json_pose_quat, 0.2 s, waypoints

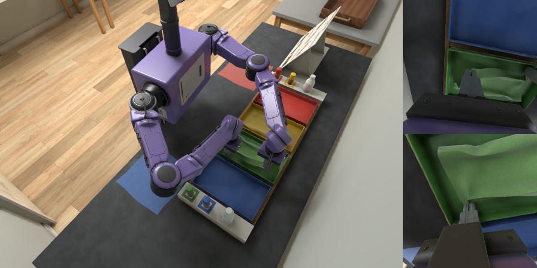R 368 -112 835, 0 0 -100, 99 -12 0, 1. L 546 -108 884, 0 1 -100, -100 8 0, 2. Base. Camera 555 -632 1800, -30 48 -83, 87 50 -3
{"right": {"position": [0.368, -0.112, 0.835], "rotation": [0.001, -0.747, -0.665, -0.001], "gripper": 0.001}, "left": {"position": [0.546, -0.108, 0.884], "rotation": [0.001, -0.677, 0.736, 0.003], "gripper": 0.002}, "base": [0.000, 0.000, 0.000]}

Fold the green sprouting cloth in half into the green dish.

{"right": {"position": [0.367, -0.105, 0.859], "rotation": [-0.001, -0.749, -0.663, 0.000], "gripper": 0.000}, "left": {"position": [0.546, -0.108, 0.885], "gripper": 0.006}, "base": [0.001, 0.000, 0.000]}
